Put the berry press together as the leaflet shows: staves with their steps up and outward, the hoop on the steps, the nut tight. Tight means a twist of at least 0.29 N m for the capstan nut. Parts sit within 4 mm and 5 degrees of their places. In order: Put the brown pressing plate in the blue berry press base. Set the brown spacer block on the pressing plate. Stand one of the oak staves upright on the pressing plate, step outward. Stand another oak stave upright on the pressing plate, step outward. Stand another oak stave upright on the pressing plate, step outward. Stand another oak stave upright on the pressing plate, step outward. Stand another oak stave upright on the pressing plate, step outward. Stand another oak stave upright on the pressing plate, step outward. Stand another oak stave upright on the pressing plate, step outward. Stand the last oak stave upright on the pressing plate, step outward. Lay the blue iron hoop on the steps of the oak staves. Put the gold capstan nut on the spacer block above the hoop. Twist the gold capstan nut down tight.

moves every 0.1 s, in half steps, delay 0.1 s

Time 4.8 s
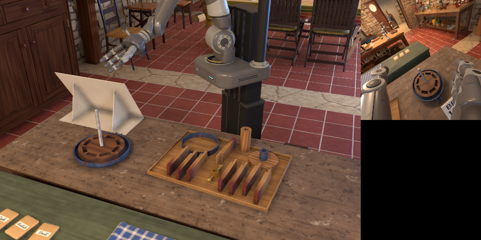C529 R423639639434541437448536577152t500408676i530590678m500590678r470590678e527532679

hold
R500494500
R500480500e502482499
R500464500e500464500
R500454500e503456501
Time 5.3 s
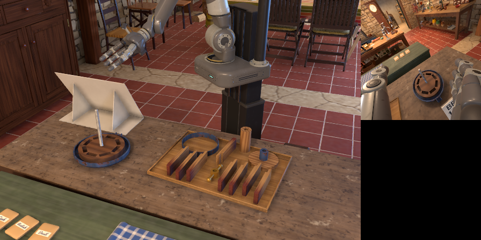C529 R423636639434541436448536577152t500408676i530590678m500590678r470590678e528530679

R501452502e508458503
R500454500e505458502
R500464500e495460498
R500480500e485468496
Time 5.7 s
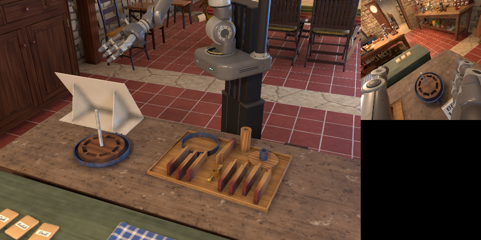C529 R423625640434541437448536577152t500408676i530590678m500590678r470590678e528519679

hold
hold
hold
hold
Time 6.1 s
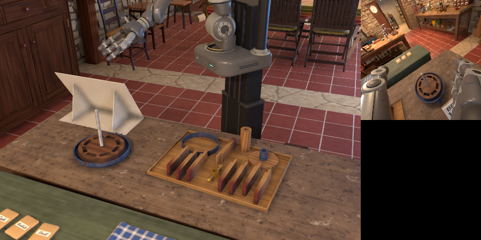C529 R423625640434541437448536577152t500408676i530590678m500590678r470590678e527517679

hold
B500500501
B500500504
B500500510
B500500515
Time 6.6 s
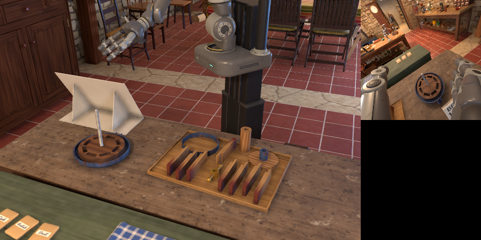C529 R423624639435541436447536577152t500408676i530590678m500590678r470590678e527517679

B499500520
B499500525
R501500497 B499500529
B499500534
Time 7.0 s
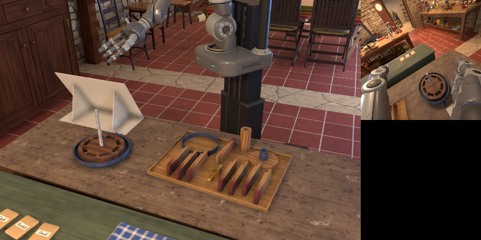C529 R426624631439541433443536574152t500408676i530590678m500590678r470590678e528517677

B499500539
B499500543
B499500547
B499500551
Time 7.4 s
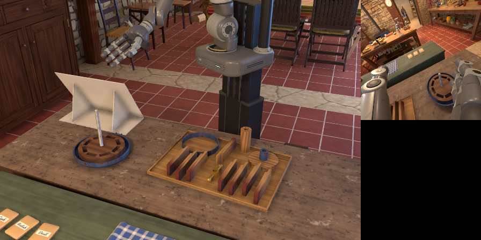C529 R436625614448541425433536566152t500408676i530590678m500590678r470590678e530517673

B499500555
B498500559
R502498499 B498500562
B498500566
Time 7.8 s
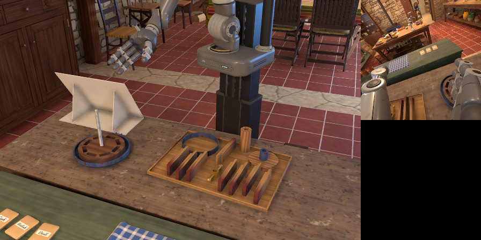C529 R451625595462541417423536553152t500408676i530590678m500590678r470590678e534517669

B498500569
B498500572
B498500574
B498500576
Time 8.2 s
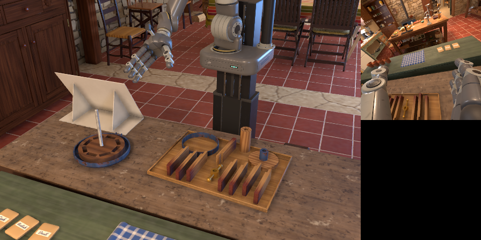C529 R470624577478541412415536538152t500408676i530590678m500590678r470590678e538517666

B498500578
B498500581
B498500583
B498500584
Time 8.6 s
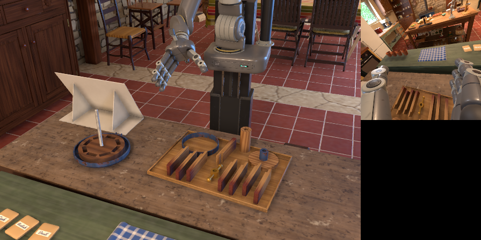C529 R504624558503541409408536514152t500408676i530590678m500590678r470590678e546517661

B498500585
B497500585
B497500586
R501500502 B498500586
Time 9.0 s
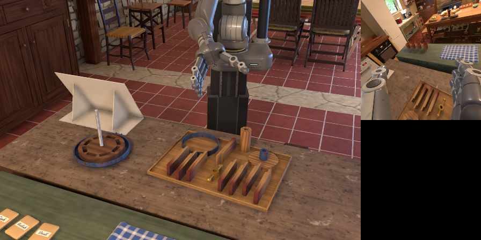C529 R540624549526541413407536489152t500408676i530590678m500590678r470590678e554517660

B498500586
B498500585
B497500585
B497500584
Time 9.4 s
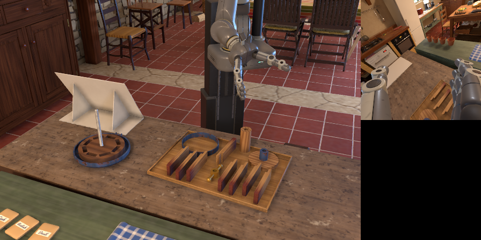C529 R573625549545541421412536468152t500408676i530590678m500590678r470590678e560517660

B498500582
B498500580
B498500579
B498500577
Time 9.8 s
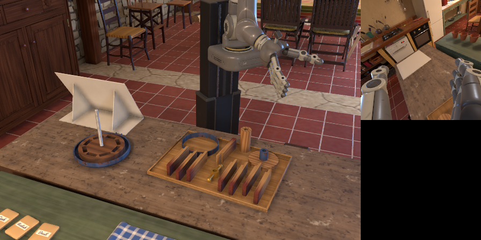C529 R612625560566541437424536445152t500408676i530590678m500590678r470590678e569517663

B498500574
B498500571
B498500568
B498500565
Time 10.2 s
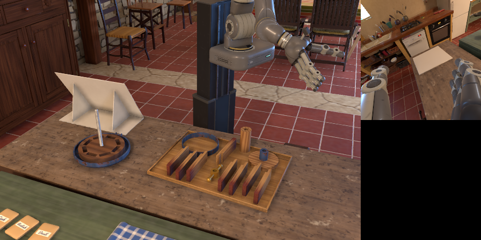C529 R637624574577541451437536431152t500408676i530590678m500590678r470590678e574517666

B498500562
B498500558
R499500498 B498500554
B499500550
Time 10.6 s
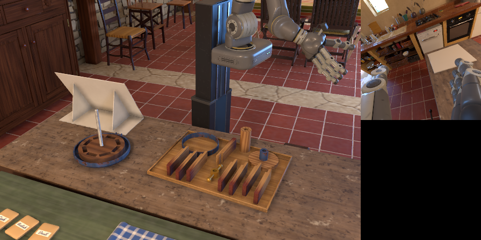C529 R658624592585541466451536420152t500408676i530590678m500590678r470590678e578517670

B499500546
B499500542
B499500537
B499500533
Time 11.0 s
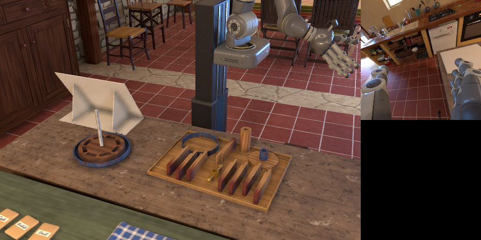C529 R672624609589541480464536414152t500408676i530590678m500590678r470590678e582517674

R499500498 B499500528
B499500523
B499500518
B500500514
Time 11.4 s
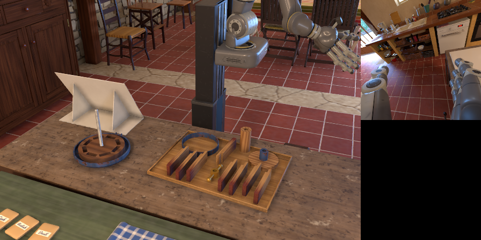C529 R678624617590541487471536411152t500408676i530590678m500590678r470590678e583517675

R497500499 B500500509
R499500498
B495500500
B486500499
